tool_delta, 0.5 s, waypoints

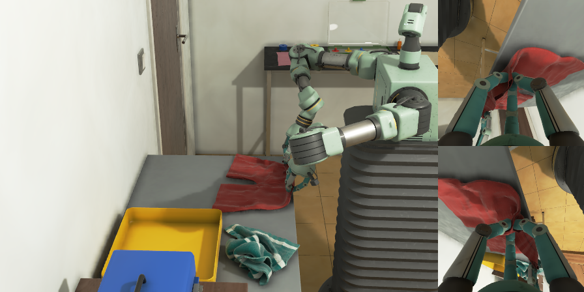R 238 1030 1924, -36 92 -14, 54 9 -84, 2, tips 0 -5 147, 5 7 146, -12 6 145. L 225 1029 1718, -32 93 20, -60 -4 -80, 0, tips 0 6 147, 7 -8 148, -7 0 147. Base. Camera 1891, -1 45 89, 100 2 0

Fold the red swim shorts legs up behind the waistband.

R430448468505493498534t500529478i468477468m534482472 L424531456496492501545t500469478i464524465m536518465 B500500500
